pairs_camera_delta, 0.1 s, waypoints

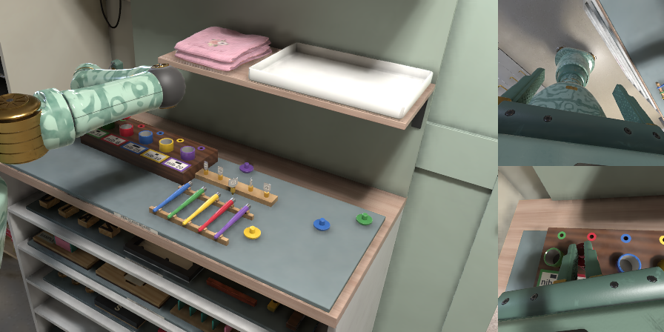R -365 -167 1431, 17 20 96, 96 18 -21, 12. L -675 -213 1053, -4 85 52, 99 -3 13, 110. Base. Camera 1609, 5 -85 -52

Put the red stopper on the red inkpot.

R: position x=+3 y=+13 z=+3 rotation rx=-0.1 ry=+0.4 rz=-0.1 grip=-12 | L: position x=+0 y=+0 z=+0 rotation rx=+0.1 ry=+0.0 rz=+0.0 | base forward=+0 left=+0 turn_left=+0.0
